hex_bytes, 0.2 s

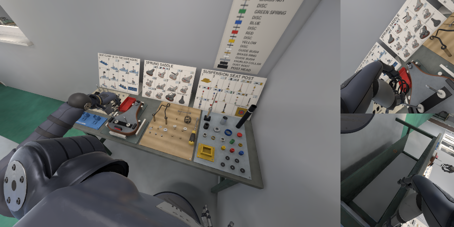R 234 746 -11, 52 30 80, -86 22 47, 96, tips 15 -12 123, 21 106 124, 4 106 125, -13 107 122, -28 104 102. L -317 468 465, -10 96 27, -35 21 -91, 33, tips 14 -21 124, 23 -68 125, 6 -70 125, -10 -43 56, -22 -42 51. Head 32 49. Camera 1448, 0 75 66, 100 0 0

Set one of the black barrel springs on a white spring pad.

8008008008008008000008008008008008008008008008008008008008008008006F88AA8337FE7F97F7D0B800800800800800800800800800800800800800800800800800
